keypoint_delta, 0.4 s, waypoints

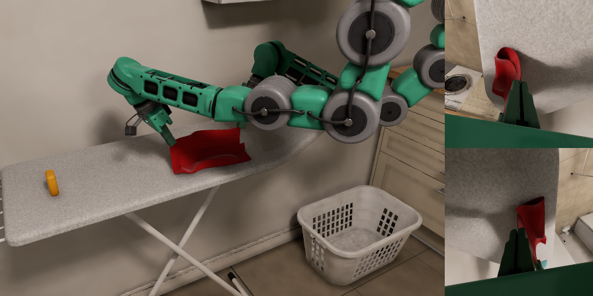R 53 500 1063, -37 89 -24, 39 -9 -92, 2. L -140 499 956, 41 90 18, -53 7 85, 2. Base. Camera 1453, 0 47 88, 100 0 0

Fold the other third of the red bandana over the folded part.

R510500480487496527485503536 L512500478486496525480503532 B500500500
